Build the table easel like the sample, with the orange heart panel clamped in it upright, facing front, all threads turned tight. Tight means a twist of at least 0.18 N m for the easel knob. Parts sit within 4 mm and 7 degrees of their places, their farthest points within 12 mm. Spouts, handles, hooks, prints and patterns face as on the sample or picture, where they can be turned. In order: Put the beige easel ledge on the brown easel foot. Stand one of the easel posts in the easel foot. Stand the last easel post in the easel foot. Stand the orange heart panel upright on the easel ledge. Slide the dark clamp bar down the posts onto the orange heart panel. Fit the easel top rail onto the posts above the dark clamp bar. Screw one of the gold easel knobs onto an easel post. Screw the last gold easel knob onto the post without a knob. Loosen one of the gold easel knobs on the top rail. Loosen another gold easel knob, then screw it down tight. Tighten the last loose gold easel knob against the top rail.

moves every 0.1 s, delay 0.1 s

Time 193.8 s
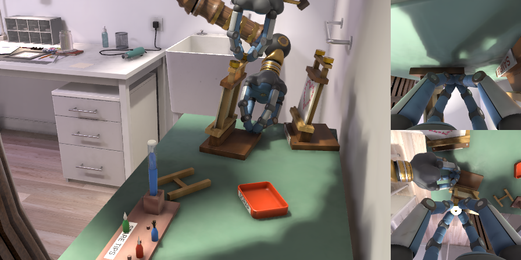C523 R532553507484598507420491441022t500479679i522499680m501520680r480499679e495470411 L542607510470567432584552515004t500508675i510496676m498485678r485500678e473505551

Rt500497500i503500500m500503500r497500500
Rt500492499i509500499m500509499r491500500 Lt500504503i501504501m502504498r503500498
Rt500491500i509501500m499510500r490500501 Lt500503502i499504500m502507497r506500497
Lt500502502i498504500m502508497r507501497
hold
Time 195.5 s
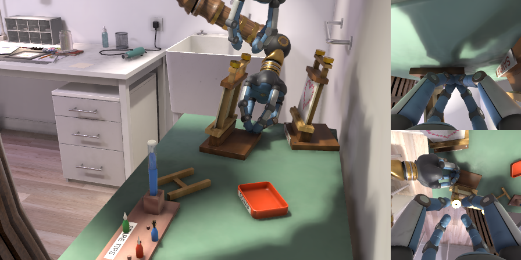C523 R533547507484598507420491441043t500469679i532500679m500532679r468500679e496468410 L542607510470567432584552515003t500508675i510496675m498486678r486499677e473505551

R493500484e503501484 Lt500504502i500504500m502504497r503501498
R489500474 Lt500505503i501504501m502503498r502501499
R486500466 Li502504502m502502499r501501500
R485501465
R487500469 Li503504502
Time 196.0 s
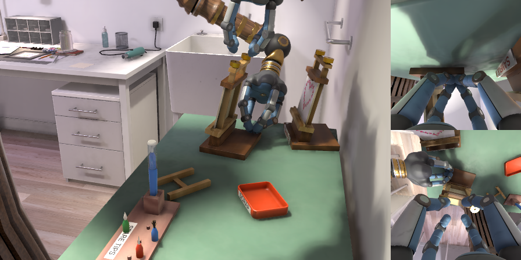C523 R529548497485599507420492441043t500469679i532500679m500532679r468500679e497470396 L542607510470567432584552515003t500508675i510496676m498485678r486499678e473505551

R491500477 Lt500506503m502502499r501501499
R494501486 Li504504502
R496501493 Lm502501500r500501500
Re501497500
R499499499 Lt500505503i502504501m502503498r502500499
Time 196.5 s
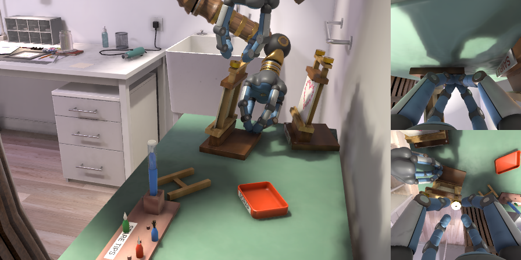C523 R525548486484599507420492441044t500469679i532500679m500532679r468500679e496474385 L542607510470567432584552515004t500508675i510496675m498485679r485500678e473505551

hold
Li502504502
R499499499498512501500e496508503 Lt500504503i501504501m501504498r503501498
R499499499495532502500 Lt500503502i499504500m501506497r505501497
R498500499493545503500
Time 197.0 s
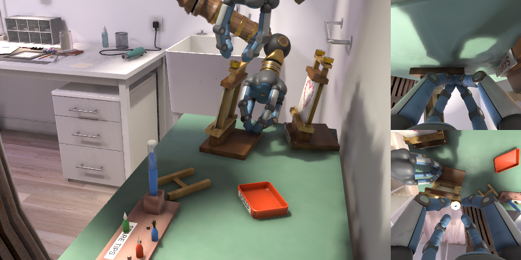C523 R525548486484598507416490447044t500469679i532500679m500532679r468500679e496474385 L542607510470567432584552515004t500508675i510496675m499485678r486499678e473505551

R499500499492548503500 Lr504501498
R499500499492547503500e497507505 Li500504501m502505498
R499499499493547504500
R499500499493548504500 Lr503501499
R499500499492548503500e496507506 Lt500504503i501504501m502504498
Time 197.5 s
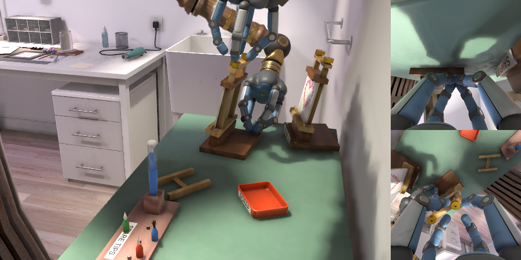C523 R525548486484598508411482542044t500469679i532500679m500532679r468500679e493482386 L542607510470567432584552515003t500508674i510496675m498485678r486499677e473505551

R499499500492548503500 Lt500505503i502504501m502503498r502501499
R499499500492548504500 Li503504502m502502499r501501500
R499500499492547504500 Lt500506503r500501500
R499500499492547503500e496507505 Li504504502m502501499
R499499499493548503500 Lt500506504i504504503
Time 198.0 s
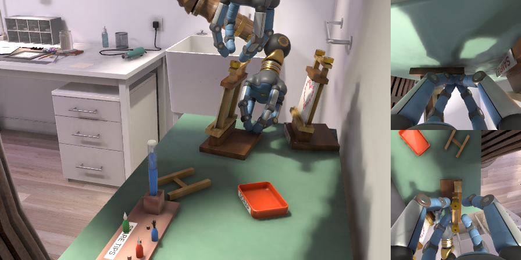C523 R525548486484598507481490598044t500469679i532500679m500532679r468500679e490487388 L542607510470567432584552515004t500508675i510496675m498485679r485499678e473505551

R499499499493548504500
R499500499492547504500 Lt500505503i502504501m501504498r503501498
R499500499492547503500e495507507 Li502504502m501503499r502501499
R499500499492548503500 Lt500506503i503504502r501501499
R499499499493548503500
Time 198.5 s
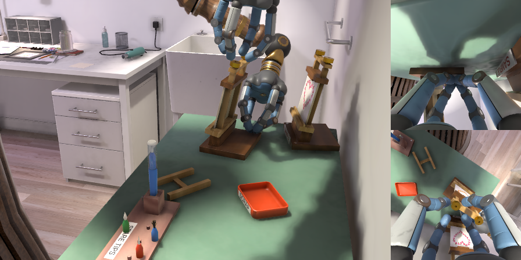C523 R525548486484599507559504581044t500469679i532500679m500532679r468500679e487491390 L542607510470567432584552515004t500508675i510496675m498485678r486499678e473505551

R498500499493548504500
R499499499492547504500e494507508
R499500499492547503500 Lt500505503i502504501m502503498r502500499
R500499499492547503500 Lt500504503m502504498r503500499
R498501500495535502500 Li501504501
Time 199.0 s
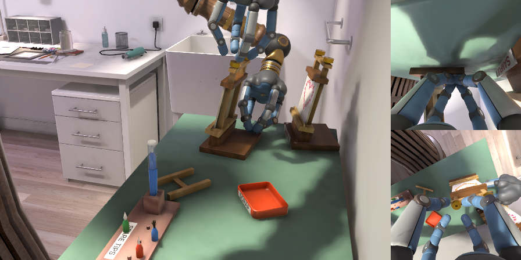C523 R525548486484598507599516501044t500469679i532500679m500532679r468500679e482497393 L542607510470567432584552515004t500508675i510496675m498485679r485500678e473505551

R499503500498516501500e499501502 Lm502505498r504501499
R498507499 Lm502504498r503501499
R499510499 Lt500505503i502504502m502503499r502501499
R498510500500499499500 Lt500506503i503504502m502502499r501501499
R498507500t500501500m500499500r501500500 Lr500501499
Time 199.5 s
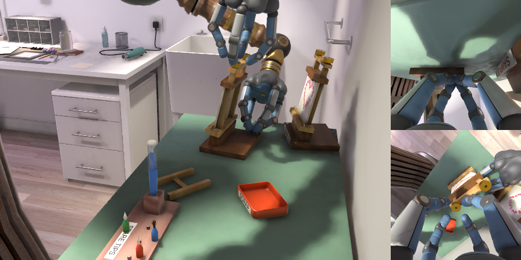C523 R525551486484598507593518469044t500469679i532500679m500532679r468500679e480500395 L542607510470567432584552515003t500508675i510496676m498485679r486499678e473505551

R499504500t500505500i495500500m500494500r505500500 Li504504502m502501499r500501500
Rt500505500
R499500499t500505500i495500500m500494500r505500500
Rt500505500i495500500m500494500r505500500 Lt500505503i502504502m501503498r502501499
Rt500505500i495500500m500494500r505500500 Lt500504503i501504501m501505498r503501498
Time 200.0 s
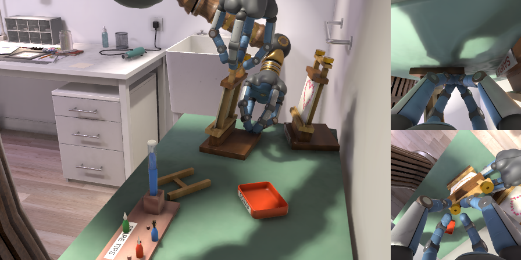C523 R525553487485599507594517469033t500474679i527500679m500526679r473500679e479501395 L542607509470567432584552515004t500508674i510496675m499484679r485499678e473505551

Rt500505500i495500500m500494500r506500500 Lr504501498
Rt500505500i494500500m500494500r506500500
Rt500501500i494500500m500493500r506500500 Lr503500499
Ri494500500m500498499r503500500 Lt500505503i502504502m502503499r501500500
Rt500505498i495500497m500493496r506500497 Lt500506503i503504502m502502499
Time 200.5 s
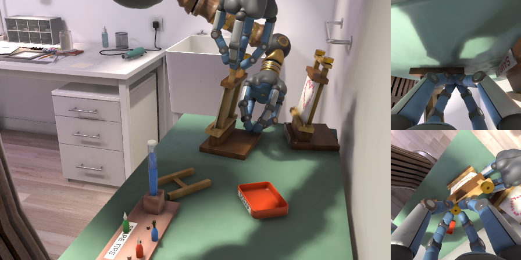C523 R525553487485599507594517469022t500478680i521500680m500519681r480500680e479501395 L542607510470567432584552515003t500508675i510496675m498485679r486499678e473505551

Rt500511495i489501493m500487492r512500493 Li504504502m502501499r500501499
R499500499502487499500i489501493r513500493 Lr500501499
R499499500505466498500i488500493m500487493r512500493 Lt500506504i504504503r500501500
R499499500507453497500t500510495i488499493m501486492r512501493e511487496 Lt500505503i502504502m502503498r502501499
R499499500508450496500t500511494i487497493m503485492r515503492 Lt500503502i499504500m502507496r506501497
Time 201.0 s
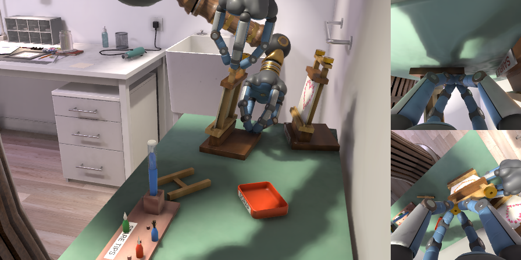C523 R525554487484599507599516503019t500480679i519502678m497518679r480497679e482498394 L542607510470567432584552515004t500508675i510496675m498485679r485499678e473505551

R500498500509451496500i488494493m507484491r517506490 Lm502506497r505500497
R499499500508451497500t500512493i489492494m511483491r518509490e510486496 Lt500504503i501504501m502505498r504500499
R499499501508451497500i490489495m515483491r519513490 Lr503501499
R498499501508451496500t499512493i490484494m518484491r517516491
R497499501508451496500t499511494i488482493m520484491r515519492 Lt500505503i502504501m502503498r501501499
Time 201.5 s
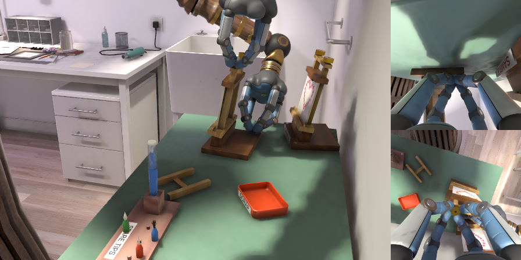C523 R525553487484599507558504582016t500481678i516509677m488517678r482489678e486493390 L542607509470567432584552515003t500508675i510496675m498485678r486499678e473505551

R497499501508451497500t499511494e508487497 Lt500506504i503504502m502502499
R497499501508451497500t498511494 Li504504502r500501500
R497499501509450497500t498511494 Lt500507504m502501500
R496499501509450497500t498511494e507489498 Lr500501500
R497499501508451496500t498512494e508487498 Li504504503
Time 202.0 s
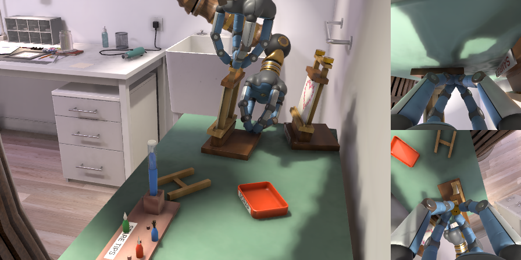C523 R524553487484598507470488595018t500481679i522500679m498518679r483496678e490487388 L542607509470567432584552515004t500508675i510496675m498484679r485499678e473505551

R497499501508451496500t498512493i481493490m508483490r511511493 Lr500501500
R496499500508452496500t498512494i480500490m500484491r508506495 Li505504503
R496499499508452496500t499512494i480503490m496484491r506501497e505490498
R497499499508452497500t499512494i479505490m495484491r505499497e506488498
R498500498508453497500
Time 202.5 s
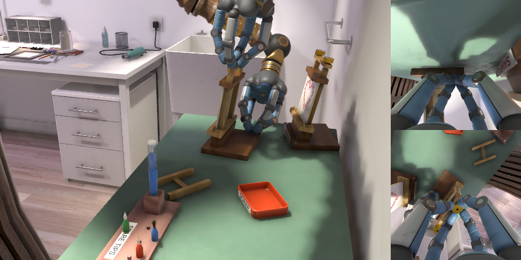C523 R523553488485599507410483540018t500481679i524494680m508518679r487505676e493482387 L542607509470567432584552515005t500508675i510496676m499484679r485499678e473505551

R498500498508453497500i479504490m497483491r506499497
R499500499508452496500e505490499
R499500499508452496500e508483498
R499500499508453497500i479502489r507499496e512471498
R499500498506467498500e511472499
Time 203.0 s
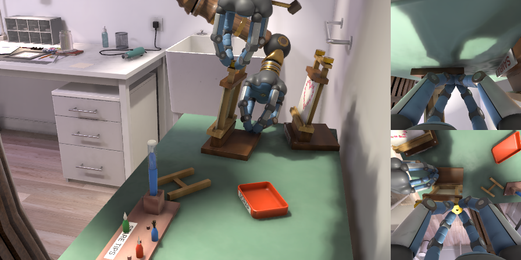C523 R523553487485599506418491443019t500481679i524498680m503519679r485502677e497472385 L542607509470567432584552515004t500508675i510496676m499484679r485499678e473505551

R499500498503487499500
R499500499
Rt500511494i481501490m502484491r506500497
Ri482501491m502485492
Rt500505498i492501497m501493497r503500499
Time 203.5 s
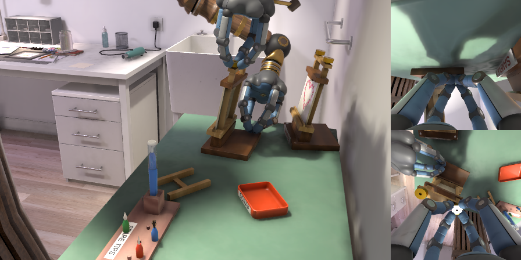C523 R523553487485599507432495427019t500480679i523499679m502519679r484501677e499468385 L542607509470567432584552515004t500508675i510496676m499484679r485499678e473505551

Rt500499500i500500501m499500500r499500500
Ri501500500m500501500
Rt500499500i501500500m500502500r498500500
Rt500498499i502500499m500502499r498500500
Rt500496499i504500499m500504499r496500500
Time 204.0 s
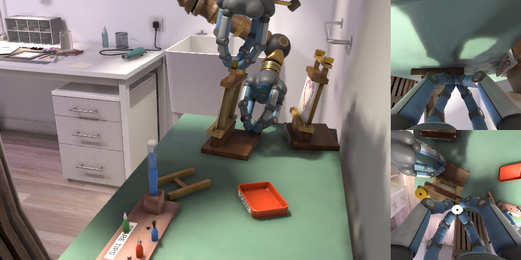C523 R523553487485599507432495427023t500478680i526499680m502521680r483501677e499468385 L542607509470567432584552515004t500508675i510496676m499484679r485499678e473505551

Rt500491500i509501499m499510500r489500501
Rt500492500r489500501
R499499499t500495500i504501500m498506500r491499501
Ri500501500
Ri497500500
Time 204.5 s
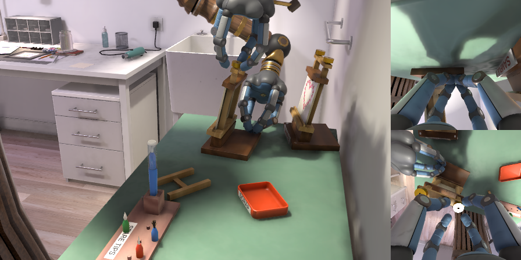C523 R523553487485599507432495427042t500469679i533500679m500530679r470500678e499468385 L542607509470567432584552515004t500508675i510496676m499484679r485499678e473505551

hold
Ri498500500
hold
hold
R500499499
R501499498
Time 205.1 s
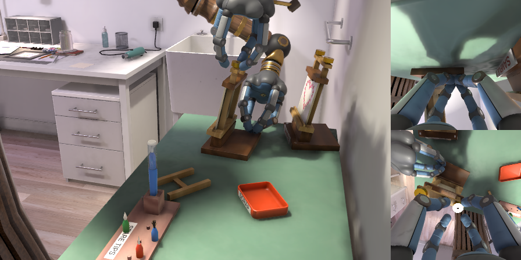C523 R523553487485599507432495427042t500469679i531500679m500530679r470500678e499468385 L542607509470567432584552515004t500508675i510496676m499484679r485499678e473505551

R503499497499499501500
R504499496
R503499497
R502500498
R501500498500499500500
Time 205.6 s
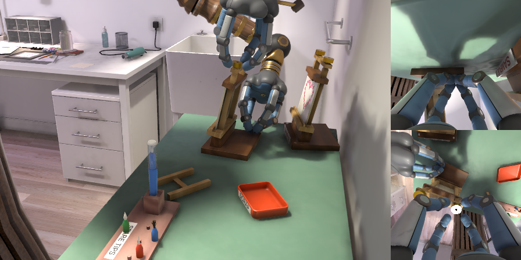C523 R525553486484598506432493427042t500469679i531500679m500530679r470500678e499468385 L542607509470567432584552515004t500508675i510496676m499484679r485499678e473505551

Rt500503500i497500500m500497500r502500500
Rt500505500i495500500m500495500r504500500
Rt500505500i495500500m500495500
R499499500500501500500t500505500i495500500m500495500r504500500
Rt500505500i495500500m500495500r504500500
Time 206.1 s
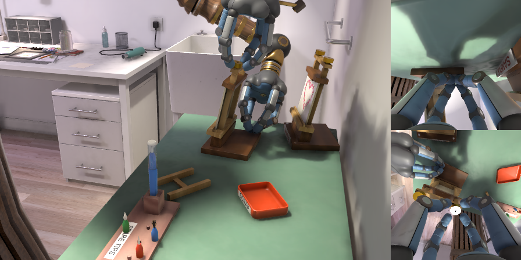C523 R526553485483598506433493426034t500473679i527500679m500527679r473500679e499468385 L542607509470567432584552515004t500508675i510496676m499484679r485499678e473505551

R499499499500501500500t500505500i494500500m500495500r504500500
R498500499500501500500t500505500i494500500m500494500r505500500
Rt500505500i494500500m500494500r505500500
Rt500500499i499500499m500499499r505500500
Rt500502499i497500498m500497498r501500499
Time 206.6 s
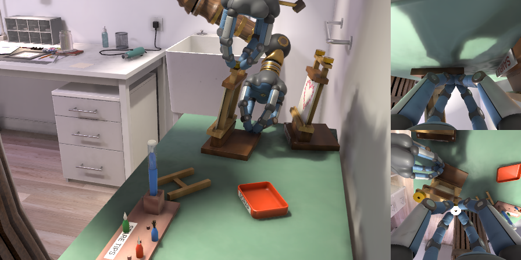C523 R525553486483598506432493427021t500480680i520500680m500521680r478500679e499468385 L542607509470567432584552515004t500508675i510496676m499484679r485499678e473505551

R499500499t500506497i491500495m500491495r506500496
Rt500511495i485500493m500485493r511500493
Rt500509495i487500493m500486493r511500494
R499500499500504500500i488500494
R499500499499510500500t500508496
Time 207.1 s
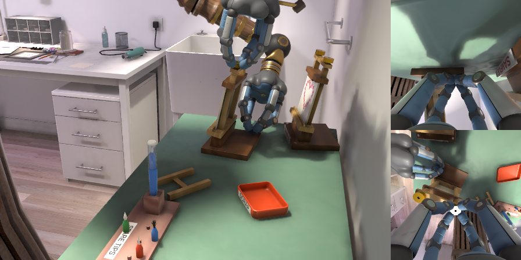C523 R525553486483598506432493427019t500481679i519500679m500520679r480500678e499468385 L542607509470567432584552515004t500508675i510496676m499484679r485499678e473505551

R499500500497518501500m500487494e500500502
R498500500496525501500
R497500500495529502500t500510495i486501493m500486493r512500494
R497500500495531502500t500511494i485501492m500484491r513500493
R498500500495531502500t500512494i483501491m500483491r515499492e499502503
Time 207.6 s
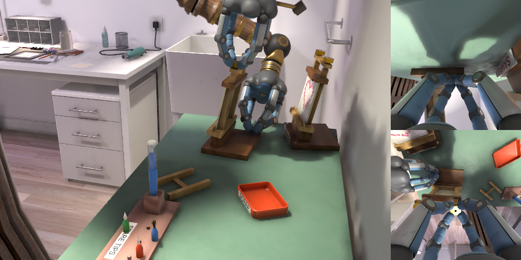C523 R525553486484598506408487464019t500481679i519499679m500519679r480500678e498470385 L542607509470567432584552515004t500508675i510496676m499484679r485499678e473505551

R497500500495531502500m499483491
R497500501495531502500i483502491
R497500501495531502500
R497500500495531502500e499503503
R497500500495530502500
